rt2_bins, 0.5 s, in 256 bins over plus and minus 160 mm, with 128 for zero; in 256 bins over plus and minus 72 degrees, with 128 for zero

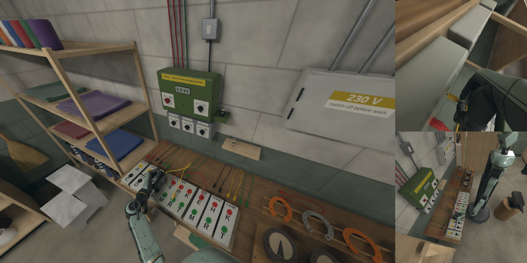R 486 -419 95, -41 -90 -18, 91 -41 0, 0, tips 23 43 129, 25 68 130, 8 53 90, -13 48 79. Base. Head -62 38. Camera 71 -76 839, 37 -70 -62, -88 -47 0

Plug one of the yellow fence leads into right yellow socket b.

0 128 128 119 128 128 128 255 128 132 126 129 122 126 128 128 127 128 128 128 128 128 128 128 128
